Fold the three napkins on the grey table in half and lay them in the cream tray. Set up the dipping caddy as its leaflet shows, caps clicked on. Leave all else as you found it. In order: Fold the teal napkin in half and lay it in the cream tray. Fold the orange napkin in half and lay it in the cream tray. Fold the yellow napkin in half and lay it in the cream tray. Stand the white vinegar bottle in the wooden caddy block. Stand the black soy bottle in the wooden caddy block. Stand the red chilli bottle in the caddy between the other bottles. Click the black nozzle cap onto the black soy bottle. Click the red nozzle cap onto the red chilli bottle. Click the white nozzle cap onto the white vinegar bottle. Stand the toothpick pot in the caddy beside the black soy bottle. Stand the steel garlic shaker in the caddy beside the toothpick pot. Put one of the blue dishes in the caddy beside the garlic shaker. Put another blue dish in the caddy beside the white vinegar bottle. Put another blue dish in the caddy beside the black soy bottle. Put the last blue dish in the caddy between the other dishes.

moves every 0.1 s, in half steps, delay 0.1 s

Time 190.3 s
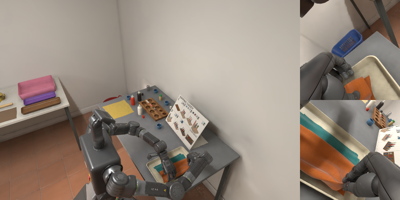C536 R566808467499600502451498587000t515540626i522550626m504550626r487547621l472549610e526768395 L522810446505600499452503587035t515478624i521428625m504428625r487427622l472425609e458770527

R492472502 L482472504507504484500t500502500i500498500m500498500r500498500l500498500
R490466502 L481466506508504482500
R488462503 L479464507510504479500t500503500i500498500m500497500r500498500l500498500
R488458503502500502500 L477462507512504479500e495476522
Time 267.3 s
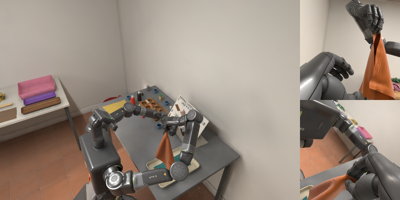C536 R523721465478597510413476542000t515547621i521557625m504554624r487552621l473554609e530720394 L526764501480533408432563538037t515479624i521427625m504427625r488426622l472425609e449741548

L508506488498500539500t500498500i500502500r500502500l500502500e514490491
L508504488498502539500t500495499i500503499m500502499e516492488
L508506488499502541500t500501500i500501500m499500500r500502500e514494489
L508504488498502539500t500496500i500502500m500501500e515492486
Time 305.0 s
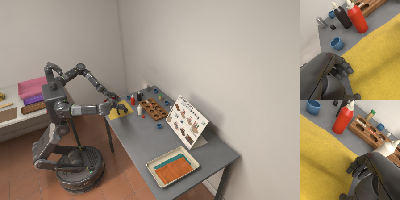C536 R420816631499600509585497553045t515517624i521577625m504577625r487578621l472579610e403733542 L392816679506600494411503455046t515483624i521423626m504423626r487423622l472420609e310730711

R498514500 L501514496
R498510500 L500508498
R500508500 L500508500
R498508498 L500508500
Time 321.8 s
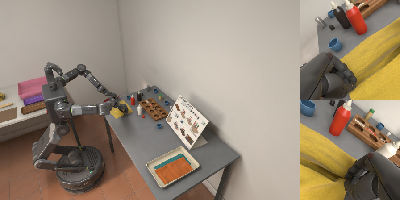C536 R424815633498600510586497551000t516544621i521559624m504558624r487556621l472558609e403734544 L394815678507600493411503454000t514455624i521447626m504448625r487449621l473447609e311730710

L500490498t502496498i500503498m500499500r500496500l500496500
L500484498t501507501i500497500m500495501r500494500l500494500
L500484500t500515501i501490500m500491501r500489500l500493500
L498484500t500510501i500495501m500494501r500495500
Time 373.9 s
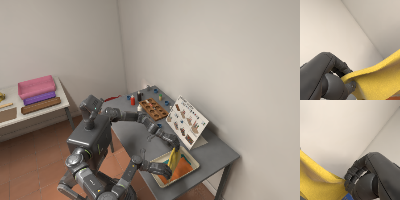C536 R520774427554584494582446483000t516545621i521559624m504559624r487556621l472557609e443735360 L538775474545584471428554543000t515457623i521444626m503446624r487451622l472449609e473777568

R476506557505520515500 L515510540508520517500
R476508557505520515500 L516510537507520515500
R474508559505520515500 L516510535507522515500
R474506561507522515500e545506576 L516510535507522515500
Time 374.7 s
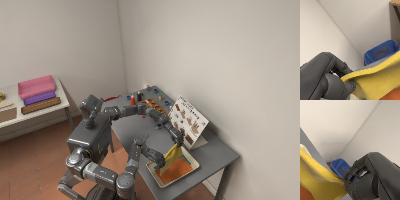C536 R510778450533594490583466456000t516545621i521559624m504559624r487556621l472557609e461737386 L544781489518594472434533568000t515457623i521444626m503446624r487451622l472449609e473762579

R481506562507520513500e525466578 L511510530507522515500
R481506562505520515500e520458582 L511510530509522514500
R480506560505520515500i500494498e515468579 L510508528509520514500
R482506557507518513500e510486574 L508508525507520513500
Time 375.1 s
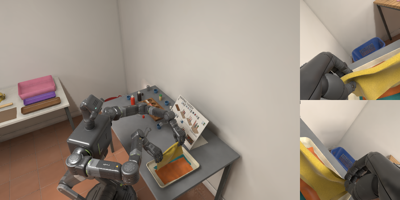C536 R507780462523597490579476443000t516545621i521559624m504559624r487556621l472557609e467733401 L546783495505597475442523578000t515457623i521444626m503446624r487451622l472449609e475761577

R483508551507518513500 L505512521507518513500
R487504542505514511500 L504506518506514511500
R489504533504512509500 L503506514506512509500
R493500524 L502504510503508505500
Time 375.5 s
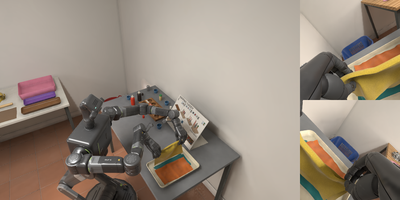C536 R504782472514599492574484434000t516545621i521559624m504558624r487556621l472557609e468732414 L547786499494598479450515585000t515457623i521444626m503446624r487451622l472449609e477759574

R495500515503504503500e501494522 L501500506503506503500
R495500507e500490510 L498498502
Re500490508
hold
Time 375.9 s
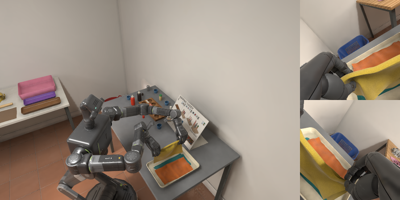C536 R503783475511599493572487432000t516545621i521559624m504558624r487556621l472557609e469732418 L548786501491598481453513587000t515457623i521444626m503446624r487451622l472449609e479759572

hold
hold
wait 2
R499498496 L497496497
R499498494
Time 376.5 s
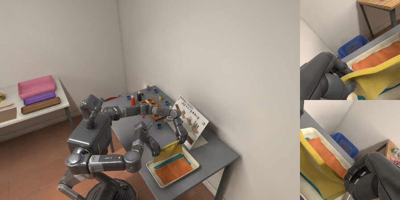C536 R503782475511599493572487432000t516545621i521559624m504558624r487556621l472557609e469731418 L548786501491598481452513587000t515457623i521444626m503446624r487451622l472449609e479759572

hold
hold
hold
hold
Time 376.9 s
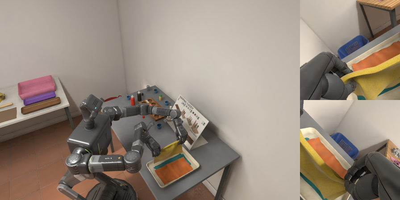C536 R504783475511599493572487432000t516545621i521559624m504558624r487556621l472557609e469731418 L548786501491598481453513587000t515457623i521444626m503446624r487451622l472449609e479759572

R496502499 L498502498
R496508499 L498506498
R498518498502502500500 L498514498
R500526498502502502500 L497522497502500502500
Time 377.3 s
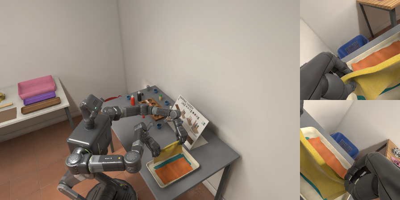C536 R503784475511599493572487432000t516545621i521559624m504558624r487556621l472557609e469732418 L548787501491598481453513587000t515457623i521444626m503446624r487451622l472449609e479759572

R499534496504500501500 L499530496
R501540494505500503500 L499536496505500503500
R502544489507500503500 L501538494505500503500
R505544485507500503500 L502538491507500503500
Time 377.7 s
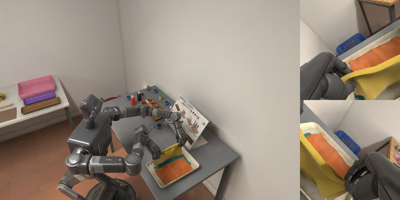C536 R504791474509599495572490431000t516545621i521559624m504558624r487556621l472557609e469736417 L548794500489598483452510587000t515457623i521444626m503446624r487451622l472449609e479761571

R510540479507500503500 L505536487507500503500
R511538475505500503500 L507534484
R514534470505500503500 L509532477504500501500
R515532468 L511530475504500501500
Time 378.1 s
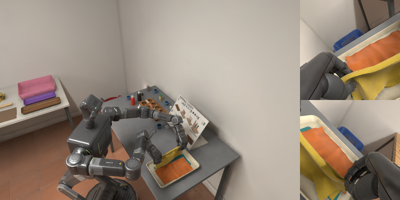C536 R506800470507600500572495431000t516545621i521559624m504558624r487556621l472557609e468742411 L549802497487598487452506588000t515457623i521444626m503446624r487451622l472449609e481764566

R519528465504500501500 L514526470505500503500
R519526463 L516522470505500503500
R520524463504500501500 L517520467504500501500
R519522463 L517518467504500501500
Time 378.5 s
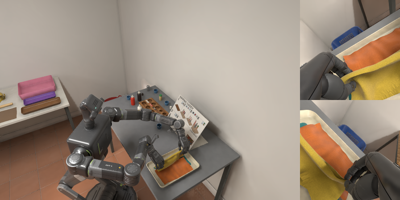C536 R509805464506600501572496431000t516545621i521559624m504558624r487556621l472557609e467745406 L552807493486598489452503588000t515457622i521444626m503446624r487451622l472449609e483765561

R520520463502500502500 L517516467
R519520463502500502500 L517514467504500501500
R517518466502500502500 L516512470
R514514470502500502500e493518479 L512508473
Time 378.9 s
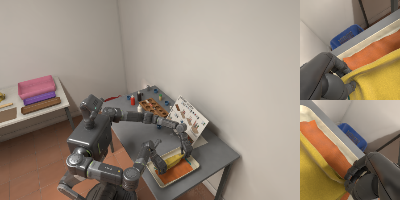C536 R514810456505600503572499431000t516545621i521559624m504558624r487556621l472557609e465747400 L556811486484598492452500588000t515457622i521444626m503446624r487451622l472449609e487765550

R510508479e495516485 L508504480502500500500
R505504487502500500500e495514489 L503500487
R503500493 L501498494
hold
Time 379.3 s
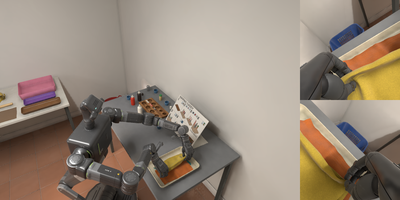C536 R516812454505600505572500431000t516545621i521559624m504558624r487556621l472557609e465749397 L558811483484598493453499588000t515457622i521444626m503446624r487451622l472449609e488765547

hold
hold
L496498501502500502500
L495496503505500505500
L492496508510500506500
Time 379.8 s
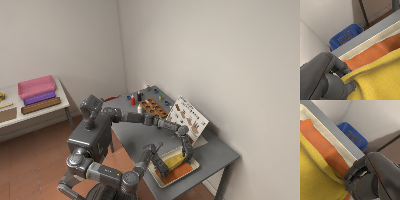C536 R516812453505600505572500431000t516545621i521559624m504558624r487556621l472557609e464750397 L558812483484598494452498588000t515457622i521444626m503446624r487451622l472449609e488765547

L492496508514500507500
L490496510516500509500
L490496510514500509500
L492498510512500508500
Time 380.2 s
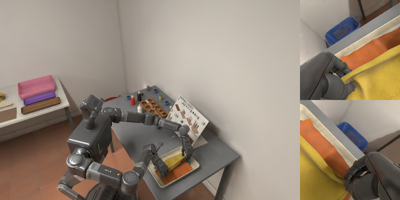C536 R516812453505600505572500431000t516545621i521559624m504558624r487556621l472557609e464750397 L556812486478597503453486587000t515457622i521444626m503446624r487451622l472449609e490762545

L493496508509500504500
hold
L496496501502500502500
hold
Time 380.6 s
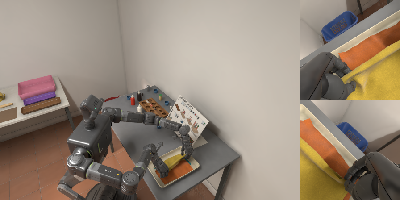C536 R516812453505600505572500431000t516545621i521559624m504558624r487556621l472557609e464750397 L555811487476597507453482586000t515457622i521444626m503446624r487451622l472449609e490761544

hold
hold
L500498492497500497500
L505498485492500493500
L506500482489500494500
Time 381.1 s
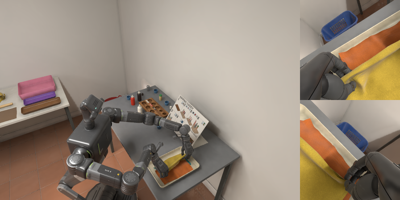C536 R516812453505600505572500431000t516545621i521559624m504558624r487556621l472557609e464750397 L556811487476597507453482587000t515457622i521444626m503446624r487451622l472449609e490761544

L506498482489500494500m501503499
Rt500500499i500498499m500501500r500503500l500504501 L506498489t501495498i499505498m501499500r500495500l500495500
Rt500488503i500505501m500507501r500509501l499509501 L502496491497500497500t500507501i500496500m500492501r500489500l500488501
Rt499480503i500510501m500510501r500512500l500510500 Lt500516502i500489500m500487501r500485500l500485500
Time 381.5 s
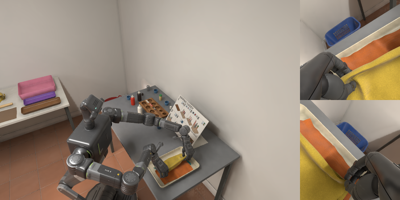C536 R516812453505600505572500431000t516545621i521559624m504558624r487556621l472558609e464750397 L557812484479598500453490588000t515457622i521444626m504446625r487450622l472448609e490762543

R497498497t499481503i500510501m500509501r500510500l501508500 Lt500518502i500488500r501491499l500490500
R499496496r500506500l501507500 L500496498t500512501i500492500r500491500l501493499
R499496496 L501496496t500504500r500495500l501495500
R501494496i500501500r500501500 L500494492
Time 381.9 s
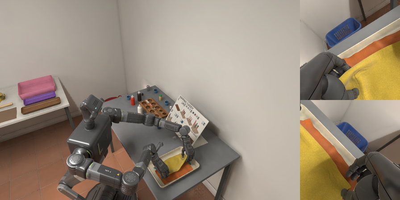C536 R516812453505600505572500431027t515526624i521568625m504569625r487569622l473569610e464750397 L558812483480598500453490588025t515473624i521433625m504433626r488436621l472434609e490762543

R501496494 L500494492
R502494491 L502496489
R503494487 L505496487498500498500
R508492482 L511494477495500497500
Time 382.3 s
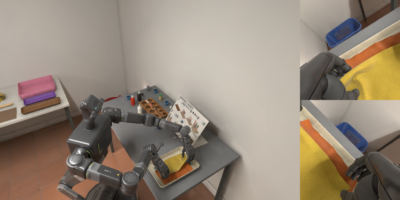C536 R516811452505600505572500431030t515524624i521569625m504569625r487570622l473572610e464749396 L558811482480598500453490587026t515474624i521433625m504433626r488432622l473430610e491762541

R511488475498500498500 L516490470495500497500
R513478475 L519484463495500495500
R511468477496500499500 L519474463492500493500
R508458482498500498500 L517462467490500494500
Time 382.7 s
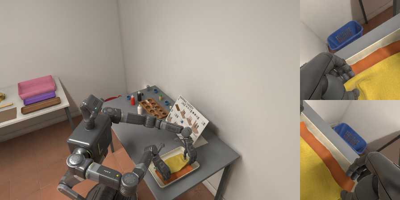C536 R519809448505600503572499431030t515524624i521569625m504569625r487570622l473572610e464748394 L561810477481598497453494588026t515474624i521433625m504433626r488432622l473430610e492760535

R504452489498500498500 L512452473490500494500e508474482
R499452496498500498500 L505448485493500495500
R497452503497500497500 L498446498495498495500
R492452508e506472509 L490446510495498497500
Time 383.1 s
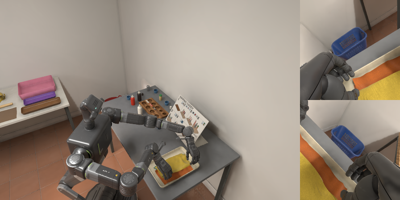C536 R520800446506600502572497431030t515524624i521569625m504569625r487570622l473572610e464742392 L565801471485598491452501588026t515474624i521433625m504433626r488432622l473430610e493756533

R490452512498500498500 L487442515
R491454514 L485444518498500498500
R489456515 L484446520
R487458517 L481454525
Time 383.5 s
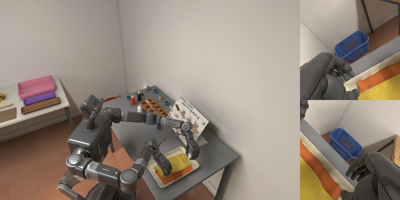C536 R519791448507600500572495431030t515524624i521569625m504569625r487570622l473572610e465737394 L563791474487598488452504588026t515474624i521433625m504433626r488432622l473430610e493754541

R484462520 L479458527
R482466522 L480464529
R484472522 L480468529
R487480515e503480514 L482478522
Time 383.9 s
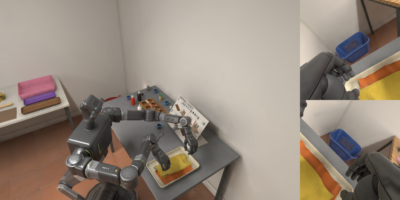C536 R516785453507600500572495431030t515524624i521569625m504569625r487570622l473572610e465735397 L560783480487598488452504588026t515474624i521433625m504433626r488432622l473430610e492753548

R490486508e503478512 L487486513
R495492503e502484508 L493492504
Re501494504 L496496501
hold
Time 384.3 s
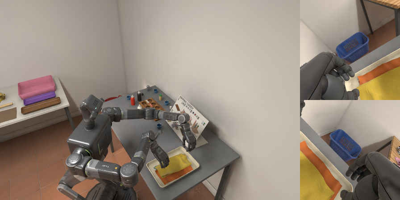C536 R515783455507600500572495431030t515524624i521569625m504569625r487570622l473572610e466732398 L558781483487598488452504588026t515474624i521433625m504433626r488432622l473430610e491753550

hold
hold
R498494498m500501500 L498500498t500503500i500497500m500496500r500496500l500497500
R498490498500498500500t500499500i500502500m500502500r500502500l500502500 L500502500500500498500m500497500r500497500
R497482497500494500500 L500506500499500496500t500507500i500494500m500494500r500494500l500494500
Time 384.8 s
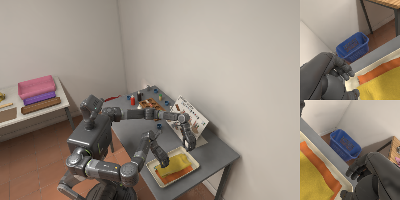C536 R515782455507600500572495431030t515524624i521569625m504570625r487570622l473572610e466731398 L558781483487598488452504588029t515475624i521431625m504431626r488430622l473429610e491753550

R495476495500490500500t500497500i500503500m500502500r500503500l500503500 L500510502498500492500t500502500i500498500m500498500r500498500l500498500
R494468491500488502500m500502500 L501516504498498490500t500506500i500494500m500494500r500494500l500494500
R493462485498484502500t500497500i500502500m500502500r500502500l500502500 L503520505495498489500t500502500i500498500m500498500r500498500l500498500e488514521
R492458475498482502500t500497500i500503500m500503500r500503500l500503499 L503526505495498487500t500507500i500493500m500493500r500493500l500493500
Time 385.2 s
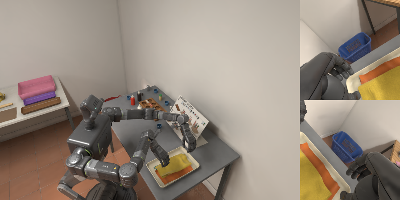C536 R515778454506600500576496436035t515522624i521572625m504572625r487573622l473575610e465729396 L559784483492599487452507587040t515480624i521426626m504425626r488425622l473423610e490755552

R491458467500480502500 L503528505497496484500t500502500i500499500m500499500r500499500l500499500
R486460456500480502500t501496500i500504500m500504500r500504500l500504500 L505530505496496482500t500507500i500494500m500494500r500494500l500494499
R484460448500480502500t501498500i500502500m500502500r500502500l500502500 L506528507497496484500t500502500i500499500m500499500r500499500l500499499
R481462441498480502500t500495500i500504500m500504500r500504500l500504500 L506530507497498484500t500507500i500493500m500493500r500493500l500493500
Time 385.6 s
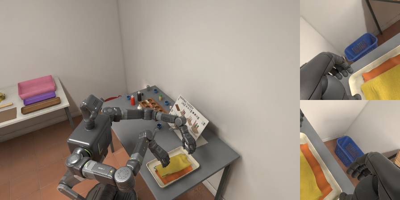C536 R513769446504600501585497448043t515518624i521577625m504576625r487577622l472579609e460725384 L561791485503599484451516586051t515486624i521420626m504420626r487420622l473418609e487760557

R479466433498480502500t500498500i500502500m500502500r500502500l500502500e458482429 L506528507497498484500t500501500i500498500m500498500r500498500l500498500
R477468423498480502500t500495500i500504500m500505500r500505500l500504500e447486419 L506530507497496484500t500506500i500493500m500494500r500494500l500494500
R475472413500480502500t500498500i500502500m500502500r500502500l500502500e439490417 L505530505497496484500t500502500i500498500m500498500r500499500l500499500
R473474404500480502500t500495500i500505500m500505500r500505500l500504500 L505530505495496485500t500507500i500494500m500493500r500493500l500497500
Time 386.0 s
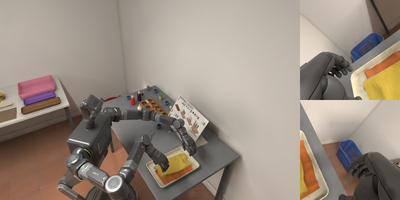C536 R509763432503600501592497460051t515513624i521580625m504581625r487581622l472583609e450722370 L563797486514597481451523584061t515491624i521414626m504415626r487415622l472412609e483764560

R469476396498480502500t500498500i500502500m500502500r500501500l500502500 L505530505494498483500t500510500i500491500m500491500r500491500l500493497
R467478388498482502500t500495500i500505500m500505500r500505500l501502500 L506530507496496482500
R464480383498482502500t500498500i500502500m500502500r500502500l500502500 L504530507497496484500r500495500
R464486381500482502500t500495500i500505500m500505500r500505500l500504500 L504528507497496486500
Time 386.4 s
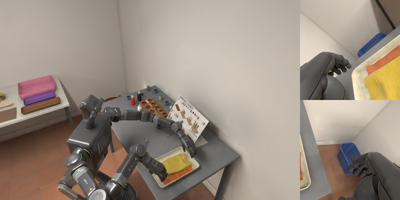C536 R503760414502600500596498470059t515510624i521584625m504584625r487585622l473586609e438723357 L565803487523595479452530582078t515500624i521406626m504407626r487406622l473408608e481768562

R466488385500482502500t500498500i500502500m500502500r500502500l500503500 L504524507497498486500
R471490398500486502500t500496500i500504500m500504500r500504500l501501500e408510453 L506522507497498488500
R476492417498488502500i500502500m500502500r500502500l500502500 L503516505498498490500
R481494443t500497500i500502500m500502500r500502500 L503510503
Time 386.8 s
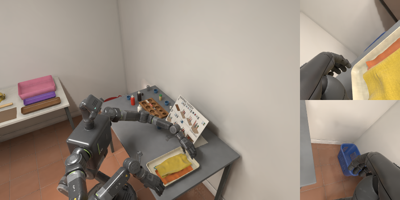C536 R497758393501600501598500481066t515506624i521588625m504588625r487588622l473589609e418727345 L566808488531592477453536581080t515501624i521406626m504406626r487405622l473408608e478772564

R488498464500496500500 L500508502499500496500
R494498483500498500500
hold
Rl500502499
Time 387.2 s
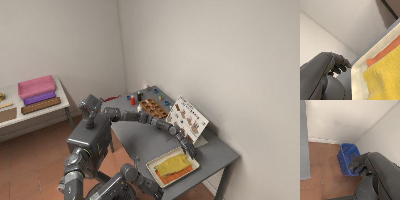C536 R495758386500600500599500484069t515504624i521589625m504589625r487590622l473589609e410728342 L567809488533591477454537581080t515501624i521406626m504406626r487405622l473408608e477773564

hold
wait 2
R498498502
R499498504 L498498502
hold
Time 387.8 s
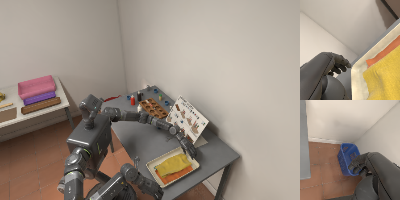C536 R495758386500600500599500484070t515504624i521589625m504589625r487590622l473588610e410728342 L567809488533591477454537581080t515501624i521406626m504406626r487405622l473408608e477773564

hold
hold
L498506502
L497516505
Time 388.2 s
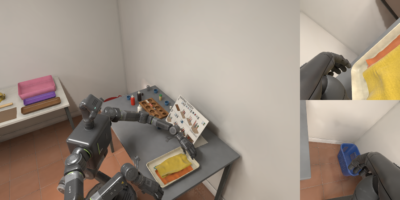C536 R495758386500600500599500484070t515504624i521589625m504589625r487590622l473588610e410728342 L567809488533591477454537581080t515501624i521406626m504406626r487405622l473408608e477773564

L497522505
L497520505
L498514502
L498508502
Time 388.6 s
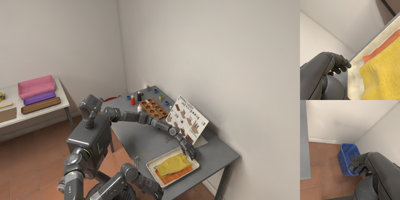C536 R495758386500600500599500484070t515504624i521589625m504589625r487590622l473588610e410728342 L567814489533591477454537581080t515501624i521406626m504406626r487405622l473408608e476775563

L497502503
L493500508
L492498510
L490498512
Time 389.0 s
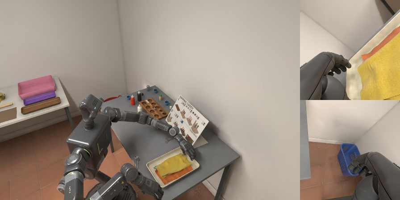C536 R495758386500600500599500484070t515504624i521589625m504589625r487590622l473588610e410728342 L566814490533591477454537581080t515501624i521406626m504406626r487405622l473408608e476775564

L488498513
L489498515
L488496513
L488496513
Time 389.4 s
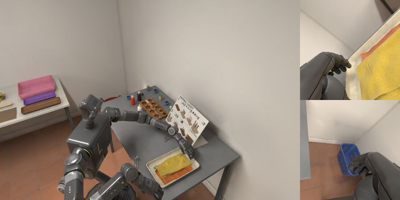C536 R495758386500600500599500484070t515504624i521589625m504589625r487590622l473588610e410728342 L564814492533591477454537581080t515501624i521406626m504406626r487405622l473408608e474775566

L492496510
L493496508
L497492503
L496486501
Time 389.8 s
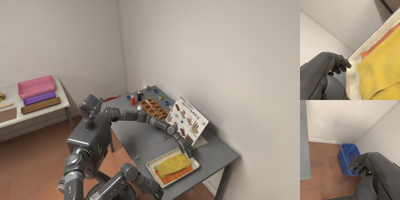C536 R495758386500600500599500484070t515504624i521589625m504589625r487590622l473588610e410728342 L563814494533591477454537581080t515501624i521406626m504406626r487405622l473408608e473775569

L498472498
L499458496
L500444492
L500438490
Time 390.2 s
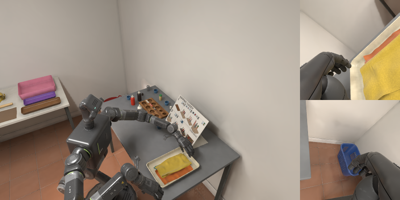C536 R495758386500600500599500484070t515504624i521589625m504589625r487590622l473588610e410728342 L563807493533591477454537581080t515501624i521406626m504406626r487405622l473408608e474773569

L497440488
L497446488
L496464493
hold
